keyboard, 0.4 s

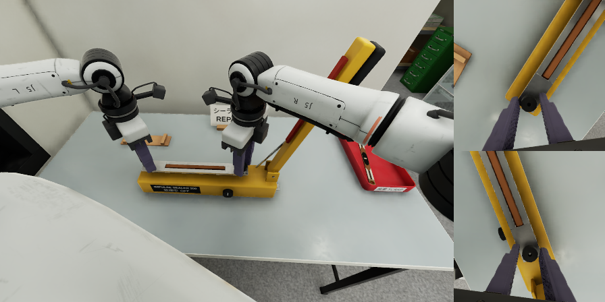R 43 420 320, 1 100 1, 52 -1 85, 34. L -219 422 333, 0 100 -1, 62 0 -79, 35. Base. Head 29 48. Camera 526, 0 75 66, 100 0 0

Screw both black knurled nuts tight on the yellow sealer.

R> q47 L> q47
